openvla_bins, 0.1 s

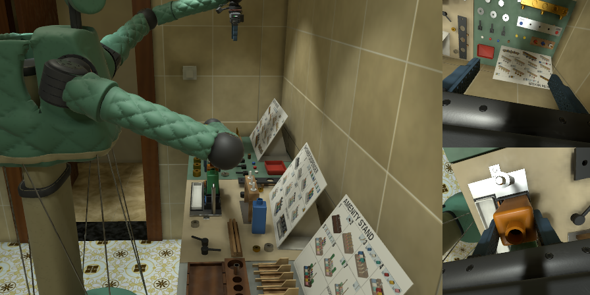R -41 100 1784, -2 88 47, 100 0 4, 52. L 68 -570 1998, -1 94 35, -4 -35 94, 110. Base. Camera 835, 1 -94 -35

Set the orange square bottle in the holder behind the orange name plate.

128 128 128 128 128 128 155 128 128 128 128 128 128 255 128 128 128
